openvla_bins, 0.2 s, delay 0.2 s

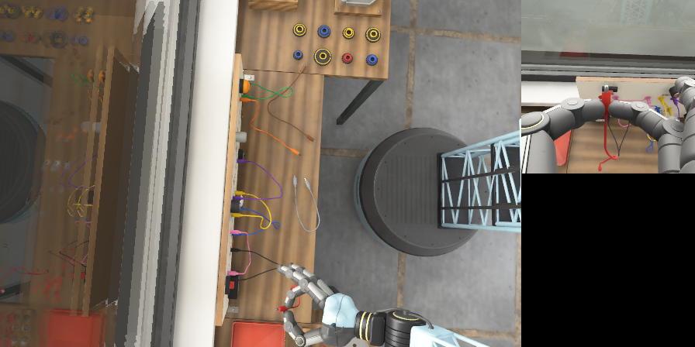R 62 326 1055, -88 -6 47, 11 -99 8, 4, tips 0 -16 159, 30 94 177, 0 10 161, -30 94 176. Base. Camera 1467, 1 -9 -100

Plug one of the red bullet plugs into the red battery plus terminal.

129 124 128 128 128 128 0 128 127 128 128 130 127 128 129 129 128 130 128 128 128 128
